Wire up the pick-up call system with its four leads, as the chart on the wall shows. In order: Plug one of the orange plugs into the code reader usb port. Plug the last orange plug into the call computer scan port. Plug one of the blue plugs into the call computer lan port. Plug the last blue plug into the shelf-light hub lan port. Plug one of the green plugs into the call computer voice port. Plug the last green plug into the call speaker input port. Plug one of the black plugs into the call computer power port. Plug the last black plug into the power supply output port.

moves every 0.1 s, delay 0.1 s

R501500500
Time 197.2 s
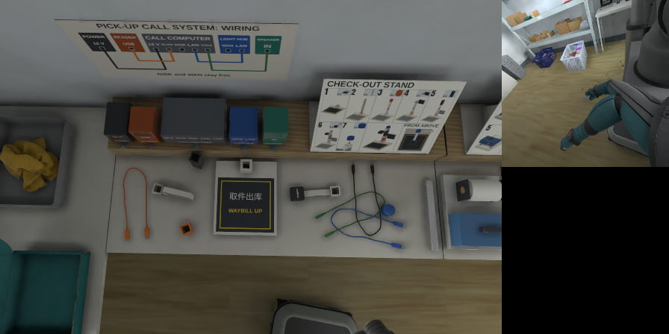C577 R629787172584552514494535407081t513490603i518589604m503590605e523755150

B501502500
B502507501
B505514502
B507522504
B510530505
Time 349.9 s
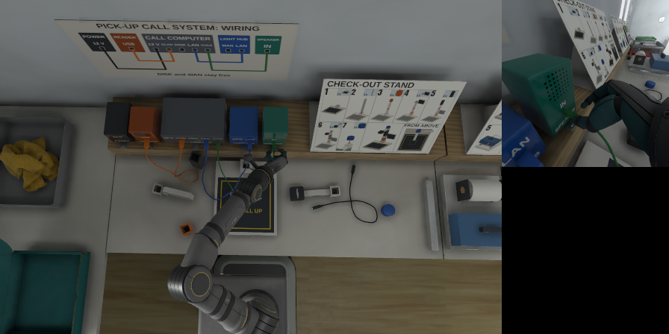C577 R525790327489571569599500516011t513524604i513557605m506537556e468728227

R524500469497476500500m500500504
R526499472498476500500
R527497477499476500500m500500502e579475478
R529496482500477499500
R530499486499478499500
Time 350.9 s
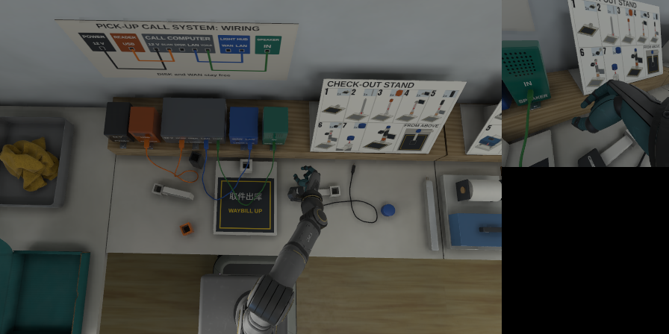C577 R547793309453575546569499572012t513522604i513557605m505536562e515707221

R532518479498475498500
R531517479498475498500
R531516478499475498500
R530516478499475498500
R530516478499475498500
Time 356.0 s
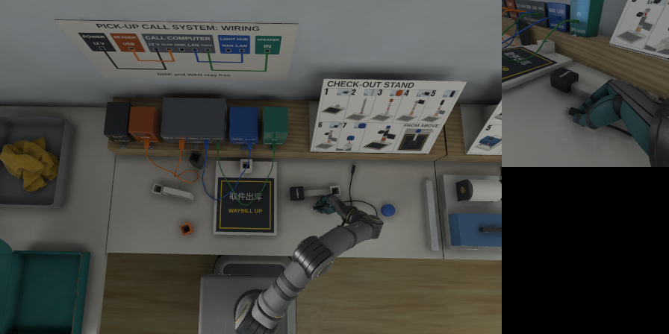C577 R567825285442581489481500598002t513527605i513548606m505536562e545739243

Rt501516494i503486493
Rt501514495i502488495m500500497
Rt500508498i500492498
Rt500506498i500494498m500500497
hold
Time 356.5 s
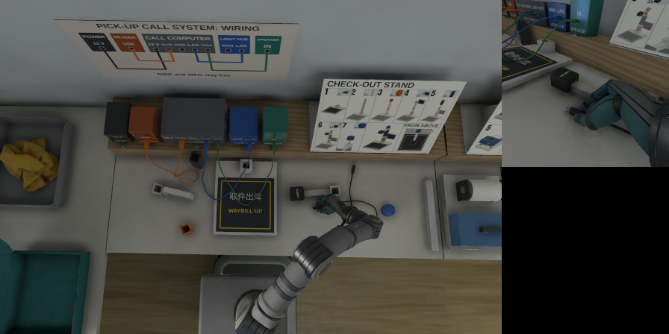C577 R567826285442581489481500598001t513529604i514547605m505537558e545740243

Rm500500497
hold
R500498501
R502489501500501500500t500506499m500501499
R504478502500503501500
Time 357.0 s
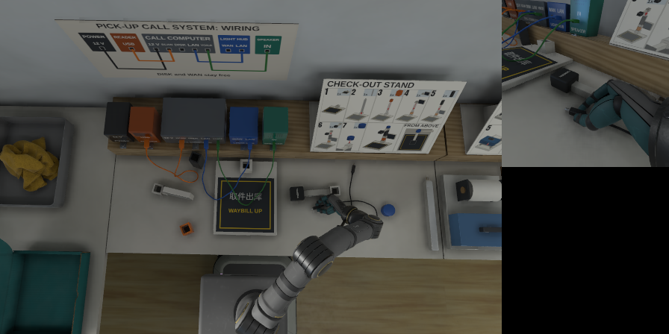C577 R567825285442581489481500598002t513528604i514548605m505537554e545740243

R507473503500510501500
R509474504500517502500
R512478504500522502500
R513480504500524503500
R514481505500524503500
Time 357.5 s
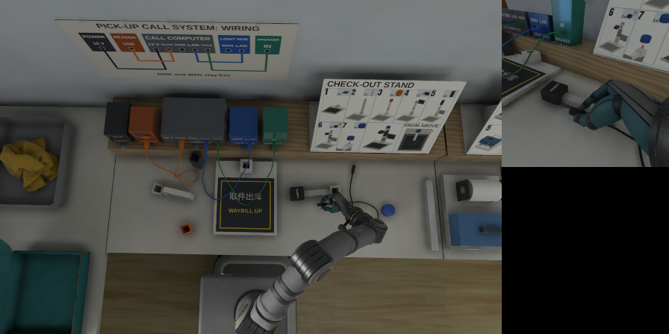C577 R570816287440580500500500600002t513528604i514547605m505538554e543733240

R513481505501525503500
R513482505501525502500
R513482505501525502500t501507498
R513482505501525502500
R513481505501525502500
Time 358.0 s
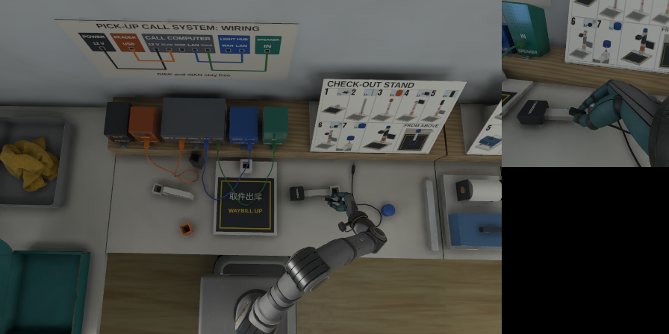C577 R575808289441577521534500594002t513528604i514547605m505538554e539726236

R513481505501525502500
R513481505501525502500
R513482505501525502500
R512482505501525502500
R512482506502524502500
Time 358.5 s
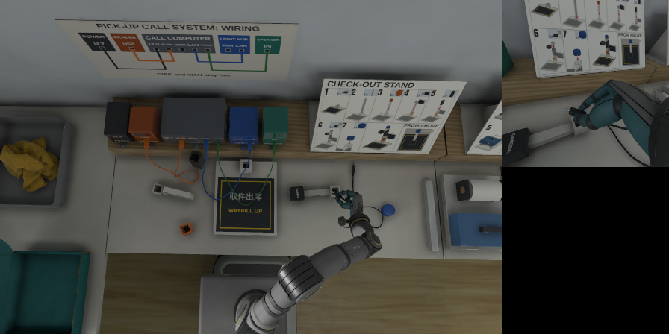C577 R581801292450575542564500577002t513528604i514547605m505538554e534718231

R512481506502524501500
R512481506502525501500
R511481505502525501500
R510481504502525501500
R509480505502525501500
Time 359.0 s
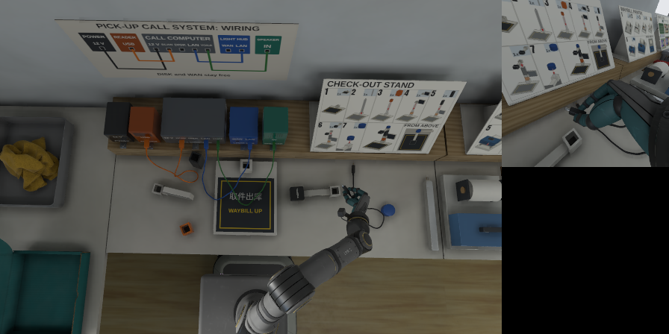C577 R586793295466573559586500550002t513528604i514547605m505538554e527712226

R509480505502525501500
R509479505502525501500t502508498
R508479504502525500500t502507498
R508477503502524500500
R510469503503522500500t502509497i501492497m500500499
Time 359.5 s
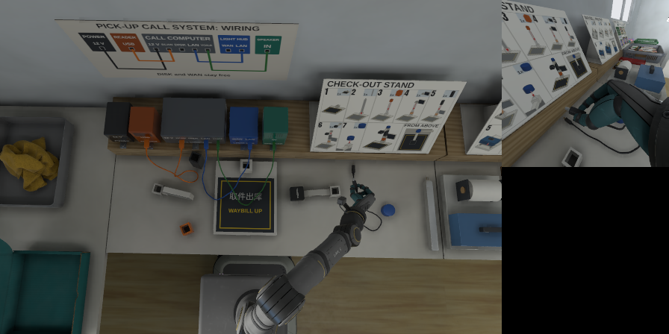C577 R591785297488571570598500517002t514528604i514547605m505538554e521708220

R513458504505519501500t502510497i501490497
R514445503506515500500t501508497i501492497
R514436501507513500500t501506498i501493498
R512431498508512499500
R511429496508512499500
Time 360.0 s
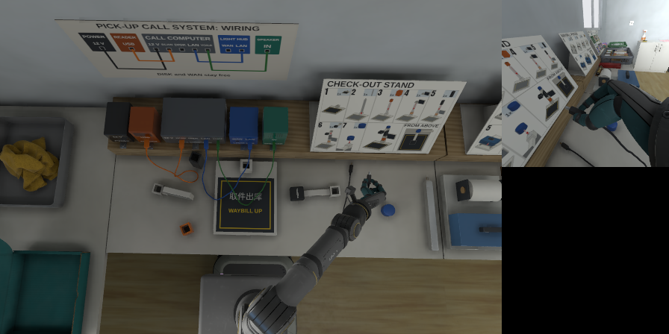C577 R596765298505565576600500493002t514528604i514548605m505538553e516705214

R509428496508512499500t500507498
R509428495507511499500t500509498i501492497
R509428495508511498500t500508498
R508428495507511498500t500507498i500493498
R508428496508512498500
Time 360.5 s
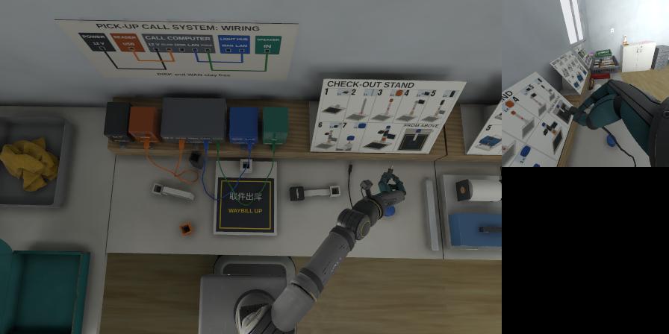C577 R600736296519557580597500477002t514528604i514547605m505538553e514703205

R508428496507512498500i501493498
R508429496508512497500t501508498i502491497
R508429496507511497500t501510497i502489496
R508429496507511496500t501511496i502488495
R508428496507511496500t501513495i502487494
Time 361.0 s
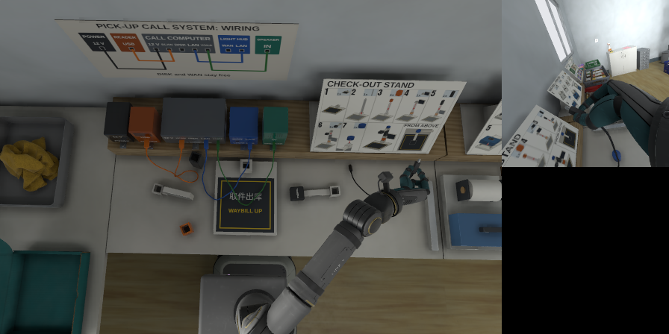C577 R604707293534547581592500462002t514529604i514547606m505538553e514703205

R508430497507511496500t501515495i502486494e507508531
R508433497507511496500i503485494
R507441497506510497500t501515495
R506452498505508497500
R503469500
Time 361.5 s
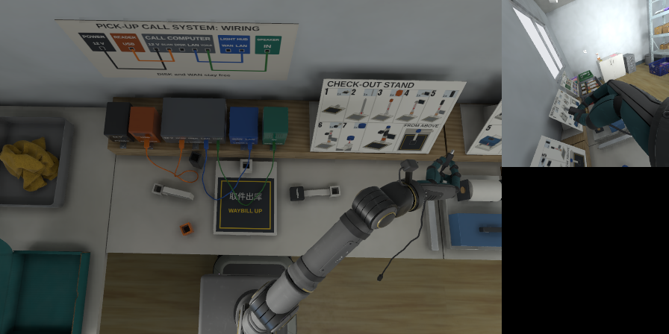C577 R607679291548538579586500448000t513529604i517547606m505538553e517707218

hold
hold
Rt504510497i498489495
Rt504505498i497493497
hold
